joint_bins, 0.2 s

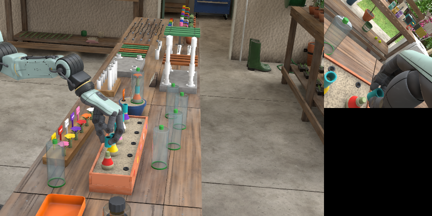R joints 19 36 67 6 -62 -23, 794 -219 170, 6 -17 -98, 100 1 6, 11, tips 20 42 148, 31 71 149, 7 72 149, -14 52 67. Torso joints 743. Base. Camera 1270 -1466 817, -22 90 -37, 97 25 5

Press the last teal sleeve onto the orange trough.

128 128 127 128 128 128 1 128 128 128 128 128 128 128 128 128 128 128 128 128 128 128 128
